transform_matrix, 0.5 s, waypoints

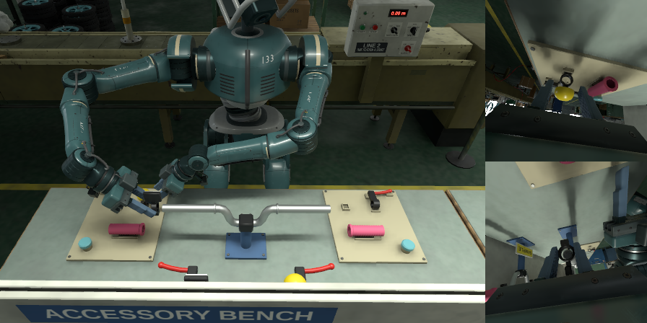R 508 -255 972, 1 70 -71, -100 1 0, 30. L 362 -288 874, 1 -71 -71, 100 0 1, 49. Base. Camera 1116 -10 1654, -76 0 -65, 0 100 0
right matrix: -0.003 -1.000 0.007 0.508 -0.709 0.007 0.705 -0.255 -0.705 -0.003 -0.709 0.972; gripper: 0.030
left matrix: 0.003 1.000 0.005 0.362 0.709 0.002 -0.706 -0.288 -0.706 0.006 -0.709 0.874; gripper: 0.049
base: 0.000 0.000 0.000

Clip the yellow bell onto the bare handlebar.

right gripper: 0.000
left matrix: 0.009 1.000 0.000 0.365 0.709 -0.006 -0.706 -0.319 -0.706 0.006 -0.709 0.840
